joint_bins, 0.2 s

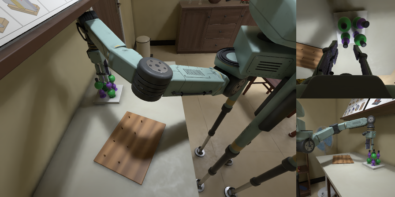R joints -48 110 82 83 70 99 132, 775 32 172, 0 0 -100, 17 -98 0, 46. Torso joints 600. Base. Camera 392 511 583, 22 -65 -72, -96 -28 -4

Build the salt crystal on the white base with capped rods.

121 133 121 140 122 131 120 97 128 128 128 128
